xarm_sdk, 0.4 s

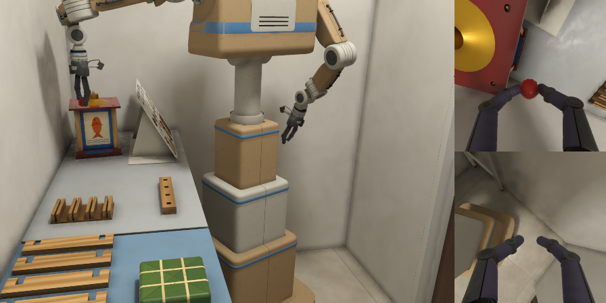R 122 -333 791, 41 -1 -91, 25 -96 12, 21, tips 0 -19 146, 0 19 147. L 334 503 1021, 0 0 -100, -100 -7 0, 24, tips 0 19 146, 0 -21 146. Base. Camera -1170 936 1341, 77 -55 -32, -58 -81 2
right.set_servo_cartesian([122.1, -332.7, 791.1, 172.5, -22.9, 17.4])
right.set_gripper_position(142)
right.move_thumb(0.0, -19.0, 146.0)
right.move_index(0.0, 18.7, 146.5)
left.set_servo_cartesian([333.6, 502.8, 1020.6, 179.9, -0.2, -86.1])
left.set_gripper_position(160)
left.move_thumb(0.0, 18.9, 145.8)
left.move_index(0.0, -21.4, 146.1)
base.move(0.0, 0.0, 0.0)

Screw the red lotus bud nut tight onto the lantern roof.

right.set_servo_cartesian([122.2, -332.9, 791.0, 172.6, -22.9, 17.4])
right.set_gripper_position(141)
right.move_index(0.0, 19.1, 146.5)
left.set_servo_cartesian([408.8, 455.3, 1069.0, 179.8, -0.3, -85.0])
left.set_gripper_position(62)
left.move_thumb(0.0, 3.8, 140.2)
left.move_index(0.0, 1.4, 137.5)
